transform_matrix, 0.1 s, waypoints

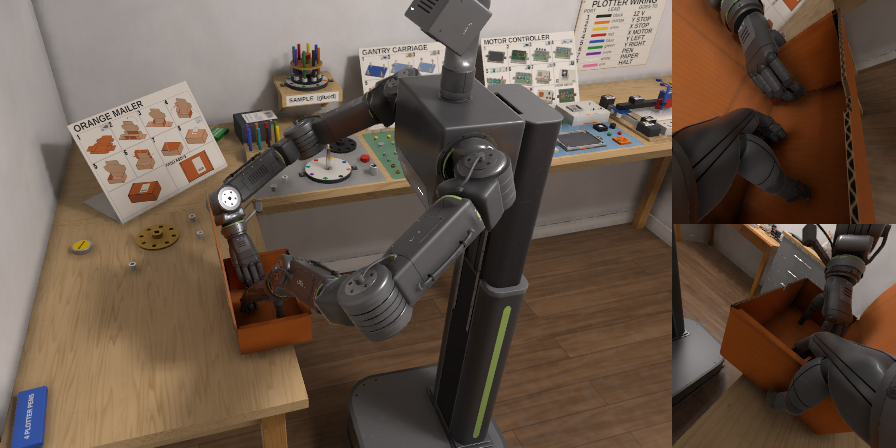R 473 -86 870, -16 -3 -99, -18 98 0, 38, tips 13 19 104, 17 69 105, 3 70 105, -11 66 102, -23 68 92. L 465 42 864, 0 0 -100, -67 74 0, 66, tips 12 1 105, 17 -76 105, 3 -80 104, -10 -82 102, -24 -82 89. Base. Camera 522 986 1769, -18 -80 -57, -98 22 1
right matrix: -0.969 -0.183 -0.165 0.473 -0.180 0.983 -0.031 -0.086 0.167 0.000 -0.986 0.870; gripper: 0.038; thumb: 0.013 0.019 0.104; index: 0.017 0.069 0.105; middle: 0.003 0.070 0.105; ring: -0.011 0.066 0.102; little: -0.023 0.068 0.092
left matrix: -0.742 -0.670 0.002 0.465 -0.670 0.742 -0.005 0.042 0.002 -0.005 -1.000 0.864; gripper: 0.066; thumb: 0.012 0.001 0.105; index: 0.017 -0.076 0.105; middle: 0.003 -0.080 0.104; ring: -0.010 -0.082 0.102; little: -0.024 -0.082 0.089
base: 0.000 0.000 0.000

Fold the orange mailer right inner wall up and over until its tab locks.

right matrix: -0.969 -0.180 -0.167 0.475 -0.178 0.984 -0.028 -0.089 0.169 0.003 -0.986 0.867; gripper: 0.017; thumb: 0.013 0.029 0.103; index: 0.017 0.064 0.105; middle: 0.003 0.067 0.105; ring: -0.011 0.063 0.102; little: -0.023 0.066 0.092
left matrix: -0.742 -0.670 -0.008 0.466 -0.670 0.742 0.013 0.044 -0.002 0.015 -1.000 0.855; gripper: 0.069; index: 0.017 -0.080 0.106; middle: 0.003 -0.080 0.105; ring: -0.010 -0.081 0.102
